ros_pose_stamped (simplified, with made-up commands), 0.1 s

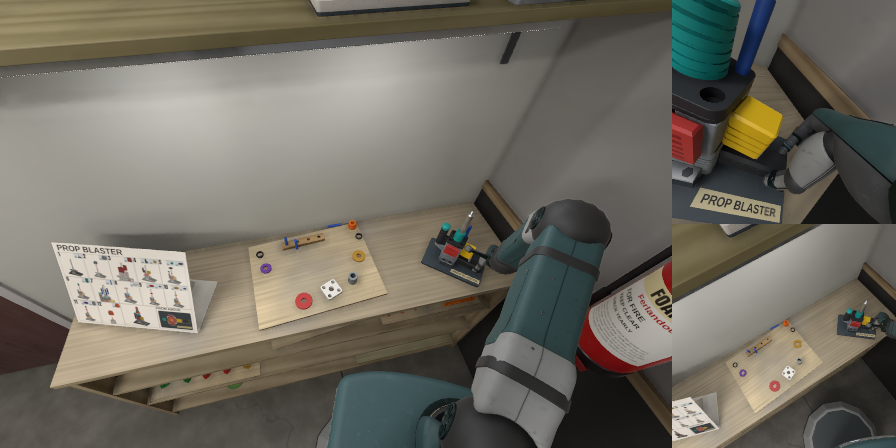R 632 -208 38, 8 14 -99, 82 -57 -2, 18, tips 14 18 125, 16 57 123, 7 45 62. Base. Head 11 51. Camera 12 189 926, 62 12 -78, 19 -98 0
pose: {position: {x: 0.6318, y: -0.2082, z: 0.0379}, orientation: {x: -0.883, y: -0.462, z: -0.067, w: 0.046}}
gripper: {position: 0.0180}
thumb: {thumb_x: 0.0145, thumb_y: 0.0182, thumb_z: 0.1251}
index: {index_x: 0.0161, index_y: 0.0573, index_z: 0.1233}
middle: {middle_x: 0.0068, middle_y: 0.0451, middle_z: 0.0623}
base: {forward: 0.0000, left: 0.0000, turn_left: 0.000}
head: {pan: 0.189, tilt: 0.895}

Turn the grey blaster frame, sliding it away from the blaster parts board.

pose: {position: {x: 0.6421, y: -0.2197, z: 0.0388}, orientation: {x: -0.877, y: -0.475, z: -0.062, w: 0.034}}
gripper: {position: 0.0026}
thumb: {thumb_x: 0.0200, thumb_y: 0.0593, thumb_z: 0.1126}
index: {index_x: 0.0207, index_y: 0.0365, index_z: 0.1128}
middle: {middle_x: 0.0068, middle_y: 0.0452, middle_z: 0.0623}
base: {forward: 0.0001, left: 0.0000, turn_left: -0.001}
